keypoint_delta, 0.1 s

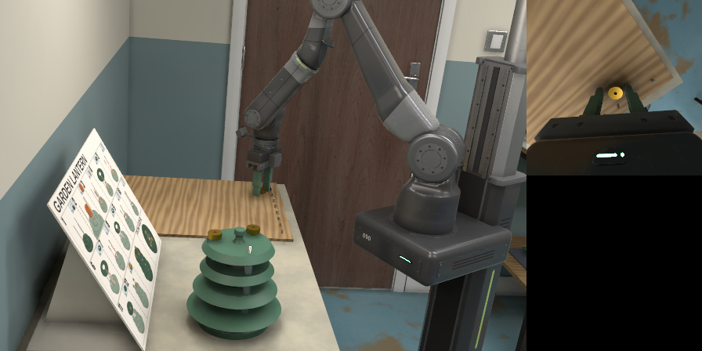R 51 637 1665, 0 100 0, 55 0 84, 41. Base. Camera 1478, 3 34 94, 100 -9 0

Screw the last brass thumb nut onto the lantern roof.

R501500500513499523485499479 B500500500
